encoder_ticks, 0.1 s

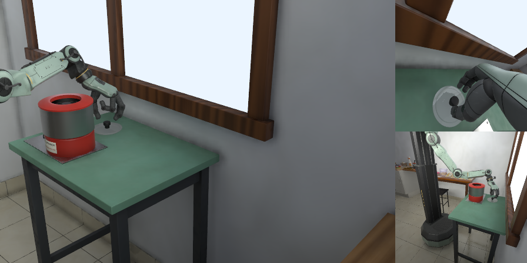R joints -33 31 67 -33 -82 65, 684 275 64, 0 0 -100, 86 -52 0, 50, tips 20 21 149, 31 91 150, 9 90 150, -13 48 79. Torso joints 667. Base. Camera 123 -1232 665, 50 77 -39, 84 -54 1
1670,2400,2813,1672,1120,2782,50,20,21,149,31,91,150,9,90,150,-13,48,79,667,0,0,2048

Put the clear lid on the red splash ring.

1670,2400,2795,1671,1135,2791,42,20,26,149,30,84,150,9,85,150,-13,48,80,667,0,0,2048
